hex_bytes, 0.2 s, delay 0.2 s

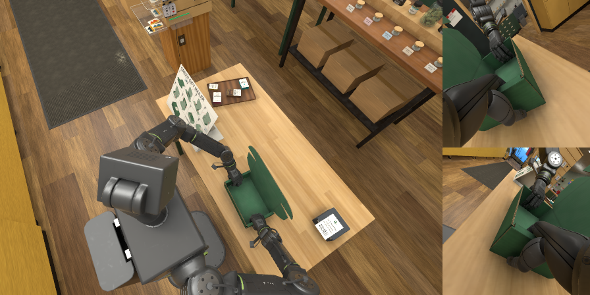R 176 1202 166, -8 100 4, -26 -6 96, 8, tips 12 25 104, 19 44 105, 4 47 105, -10 50 102, -23 67 92. L 81 1203 374, -2 99 -10, -60 7 80, 8, tips 13 -23 104, 18 -42 105, 3 -45 104, -11 -49 101, -24 -52 92. Base. Camera 1219, 1 90 44, 100 -1 0

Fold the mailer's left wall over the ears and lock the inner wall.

7ED7FB7E6800800800FFF8008008008008008008008008008008008008008008008088057C0800800800FFF800800800800800800800800800800800800800800800800800800
